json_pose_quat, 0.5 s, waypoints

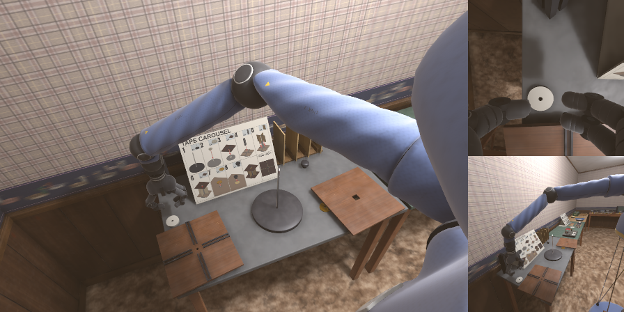R 921 -15 87, 0 -1 -100, -35 -94 0, 38, tips 0 -31 159, 15 29 160, -15 30 160. Base. Camera 154 162 1017, 60 -42 -68, -63 -77 -8
{"arm": {"position": [0.921, -0.015, 0.087], "rotation": [0.002, 0.984, -0.179, 0.002], "gripper": 0.038, "thumb": [0.000, -0.031, 0.159], "index": [0.015, 0.029, 0.160], "middle": [-0.015, 0.030, 0.160]}, "base": [0.000, 0.000, 0.000]}

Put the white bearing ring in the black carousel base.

{"arm": {"position": [0.906, -0.002, 0.078], "rotation": [0.002, 0.995, -0.097, 0.001], "gripper": 0.055, "thumb": [0.000, -0.039, 0.164], "index": [0.015, 0.039, 0.167], "middle": [-0.015, 0.040, 0.167]}}
